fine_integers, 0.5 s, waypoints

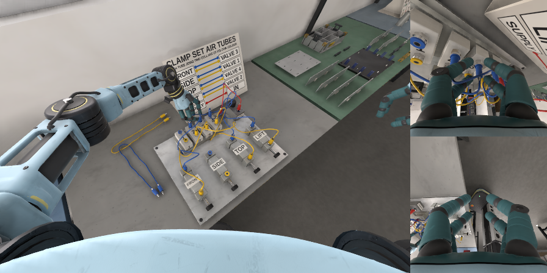R 444 -546 287, -8 12 -99, -83 -56 0, 25, tips 19 -20 131, 19 21 131, -19 20 131, -19 -21 131. L 586 58 100, -7 -45 -89, 96 -27 6, 16, tips 19 16 131, 19 -16 131, -19 -18 131, -19 18 131. Base. Head 2 57. Camera 124 0 654, 54 2 -84, 3 -100 0
44395,-54574,28660,-27130,14314,1983,2495,1857,-2034,13116,1857,2080,13123,-1857,2042,13107,-1857,-2066,13110,58571,5837,9996,22261,16564,-4705,1637,1857,1649,13133,1857,-1607,13112,-1857,-1777,13062,-1857,1764,13074,0,0,0,268,10016

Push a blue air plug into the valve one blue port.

44433,-54563,28616,-27139,14314,1979,2463,1857,-2035,13113,1857,2084,13118,-1857,2044,13102,-1857,-2040,13105,57889,7288,13848,22264,16573,-4686,2106,1857,1871,13135,1857,-1865,13118,-1857,-1879,13168,-1857,1874,13176,-43,-31,-3,319,10029
